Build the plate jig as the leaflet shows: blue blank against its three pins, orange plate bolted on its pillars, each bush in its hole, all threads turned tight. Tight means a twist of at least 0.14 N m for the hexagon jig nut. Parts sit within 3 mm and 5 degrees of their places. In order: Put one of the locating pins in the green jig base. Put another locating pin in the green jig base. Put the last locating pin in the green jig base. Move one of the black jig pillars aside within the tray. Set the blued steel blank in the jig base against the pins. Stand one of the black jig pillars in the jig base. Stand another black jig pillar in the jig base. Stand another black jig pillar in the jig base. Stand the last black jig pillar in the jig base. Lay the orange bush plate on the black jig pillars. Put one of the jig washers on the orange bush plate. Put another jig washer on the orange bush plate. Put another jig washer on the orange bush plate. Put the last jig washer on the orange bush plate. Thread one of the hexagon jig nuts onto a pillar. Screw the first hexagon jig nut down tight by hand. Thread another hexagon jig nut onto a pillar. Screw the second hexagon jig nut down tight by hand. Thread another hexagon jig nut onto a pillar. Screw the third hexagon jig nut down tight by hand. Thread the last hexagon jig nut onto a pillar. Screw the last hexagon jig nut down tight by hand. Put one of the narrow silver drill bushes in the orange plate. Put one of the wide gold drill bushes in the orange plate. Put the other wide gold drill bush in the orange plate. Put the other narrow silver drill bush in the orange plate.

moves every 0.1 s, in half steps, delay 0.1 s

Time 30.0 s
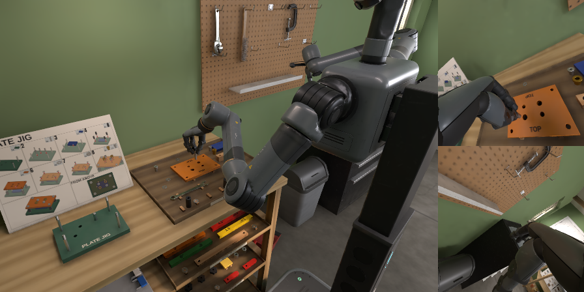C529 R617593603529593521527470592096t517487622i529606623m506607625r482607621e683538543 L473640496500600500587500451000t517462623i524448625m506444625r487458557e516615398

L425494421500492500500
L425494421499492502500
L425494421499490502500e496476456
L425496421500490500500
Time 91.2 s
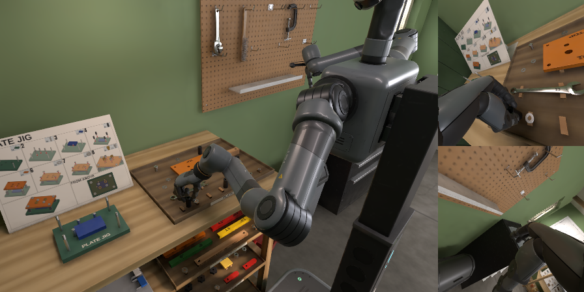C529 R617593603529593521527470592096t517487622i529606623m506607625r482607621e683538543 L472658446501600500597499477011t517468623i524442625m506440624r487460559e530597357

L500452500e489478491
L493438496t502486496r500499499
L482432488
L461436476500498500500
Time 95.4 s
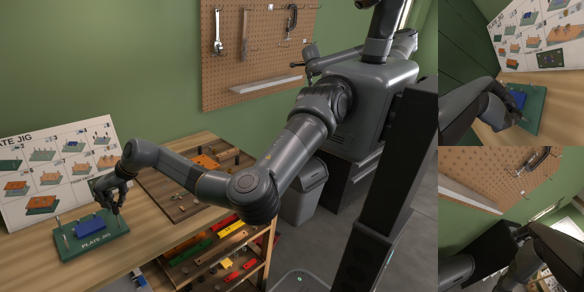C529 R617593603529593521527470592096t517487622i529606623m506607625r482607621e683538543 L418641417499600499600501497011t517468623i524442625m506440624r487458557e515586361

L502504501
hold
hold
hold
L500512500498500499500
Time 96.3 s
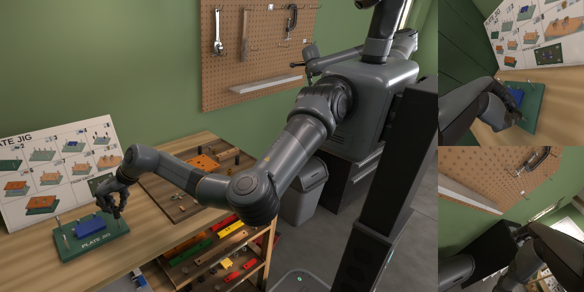C529 R617593603529593521527470592096t517487622i529606623m506607625r482607621e683538543 L418647417499600498600500497011t517468623i524442625m506440624r487458557e515588362

L501536498e500512507
L500526500e499506504
L500518500
L501510498
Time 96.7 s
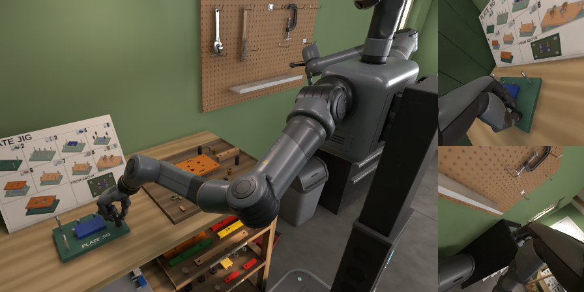C529 R617593603529593521527470592096t517487622i529606623m506607625r482607621e683538543 L418655417499600498600501496011t517468623i524442625m506440624r487458557e515591364

L501506498t502490497i500505499m500505498r500499500
Lt501496499i500502499m500502499r500499500
Lt500501500i500500499m500499500r500501500
Lt499501500i500499500r500501500
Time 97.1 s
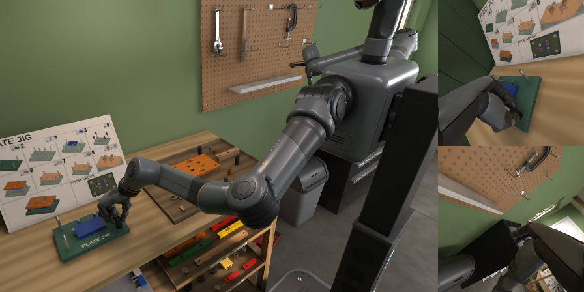C529 R617593603529593521527470592096t517487622i529606623m506607625r482607621e683538543 L418656417499600498600501496012t518469624i525441625m506440624r486457557e516592364

Lt499502500i500498500m500498500
Lt500502500i500498500m500497500
Lt500505500i501493500m500494500r500500502
Lt500507500i501490500m500492500r500501505
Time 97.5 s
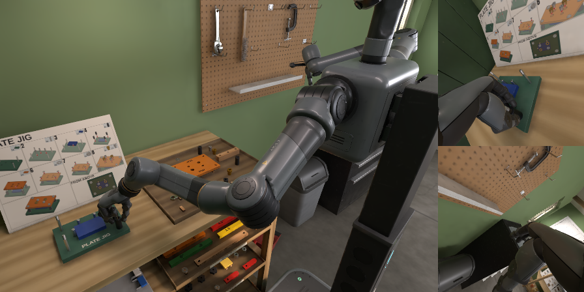C529 R617593603529593521527470592096t517487622i529606623m506607625r482607621e683538543 L418656417499600498600501496017t517471624i525439625m506437625r487458557e516592364

Lt500505500r500501505
Lr500501506
Lr500501505
hold
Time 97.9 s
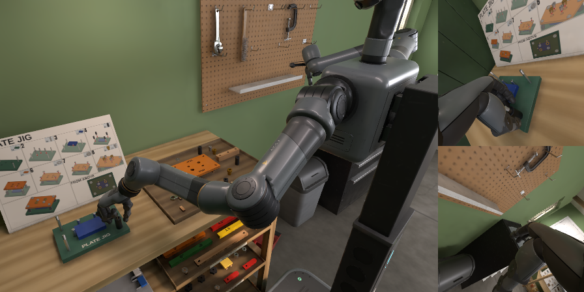C529 R617593603529593521527470592096t517487622i529606623m506607625r482607621e683538543 L418656417499600498600501496032t517477624i526430625m506429625r487459563e516592364

Lr500500502
hold
hold
L500482500
L501460503
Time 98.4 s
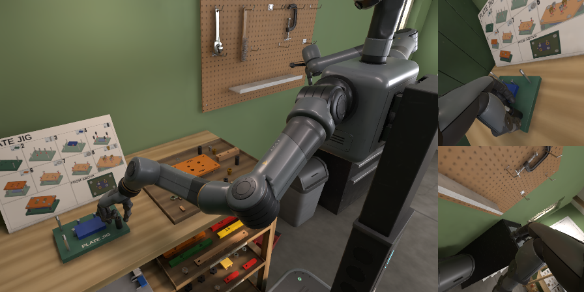C529 R617593603529593521527470592096t517487622i529606623m506607625r482607621e683538543 L418656417499600498600501496032t517478624i526429625m506429625r487460566e516592364

L506442513
L516436530
L528450559500506500500
L538472583498512499500
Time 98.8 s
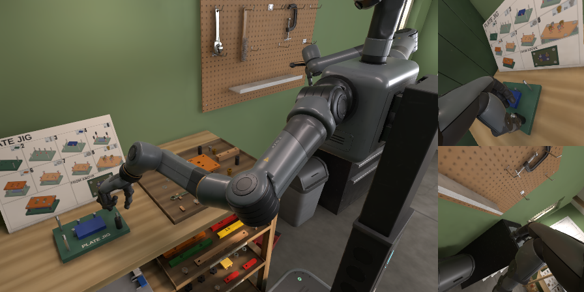C529 R617592603529593522527470592096t517487622i529606623m506607625r482607621e683538543 L420644421499600498600501496032t517478624i526429625m506429625r487460567e515588362

L544490597498514499500e481506521
L544500599500514500500
L545506598501514498500
L547508596501514498500
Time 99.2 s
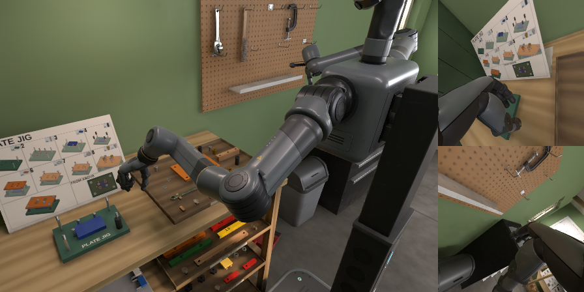C529 R617593603529593521527470592096t517487622i529606623m506607625r482607621e683538543 L430642442499600498599501486032t517478624i526429625m506429625r487460567e512590366

L547506599501514498500
L547506599501514498500
L545506598500514500500
L545508598502514501500
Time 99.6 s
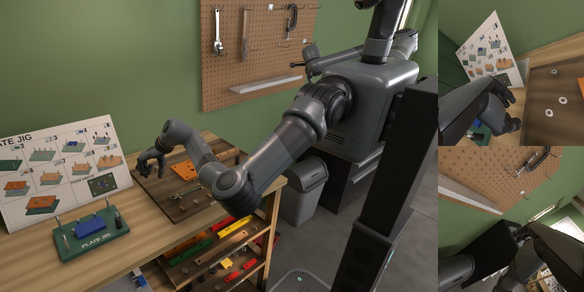C529 R617592603529593522527470592096t517487622i529606623m506607625r482607621e683538543 L440644463499600498597500476032t517478624i526429625m506429625r487460567e508596375

L545508598503514499500
L547508599501516498500e483520561
L545506598500516500500e484516564
L545506598501514498500e489518567
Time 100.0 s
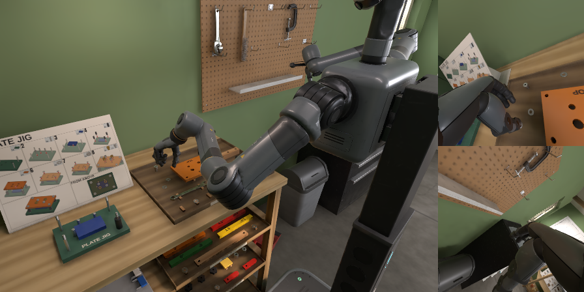C529 R617593603529593522527470592096t517487622i529606623m506607625r482607621e683538543 L450645484499600498594500465032t517478624i526429625m506429625r487460567e505601388

L545506598501514498500
L546506600501514498500
L545506598502514501500
L545506598502514501500
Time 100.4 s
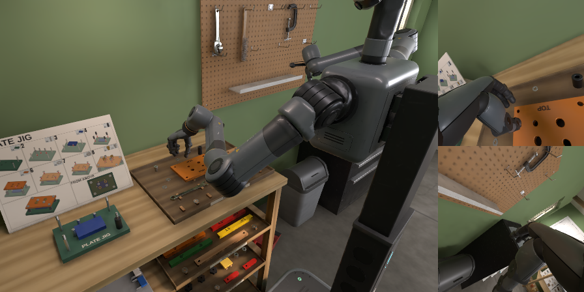C529 R617593603529593522527470592096t517487622i529606623m506607625r482607621e683538543 L460646506500600499589500455032t517478624i526429625m506429625r487460567e503605404

L547508596501514498500
L545508595501514498500
L540508587503514499500e505494568
L535506574502514501500
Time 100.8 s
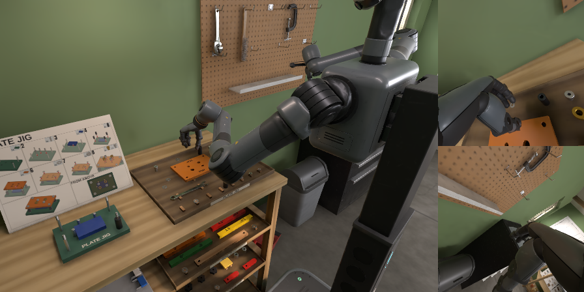C529 R617593603529593522527470592096t517487622i529606623m506607625r482607621e683538543 L470648526500600499584500446032t517478624i526429625m506429625r487460567e505607421

L527508557502514501500
L522510546503516499500
L515512532501516498500
L508512520501514498500
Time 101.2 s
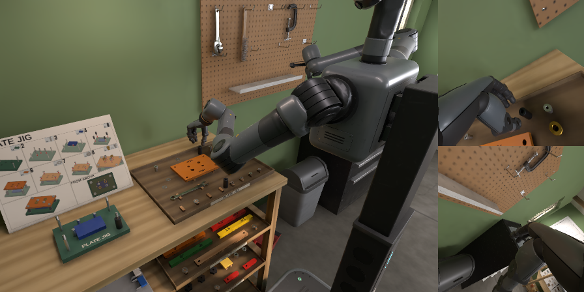C529 R617593603529593521527470592096t517487622i529606623m506607625r482607621e683538543 L476650538499600499578500437032t517478624i526429625m506429625r487460567e506605431

L505512511
L502510504
L500508500
L499506497
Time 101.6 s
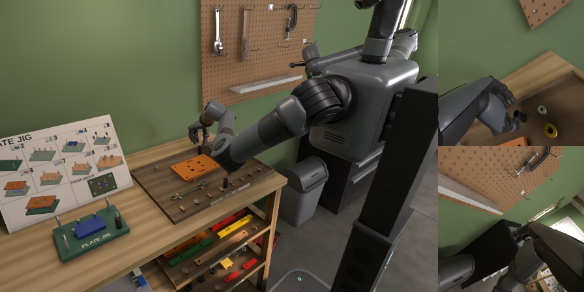C529 R617593603529593521527470592096t517487622i529606623m506607625r482607621e683538543 L477652540500600500575500433032t517478624i526429625m506429625r487460567e506605433

hold
hold
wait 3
L500508500
L500516500
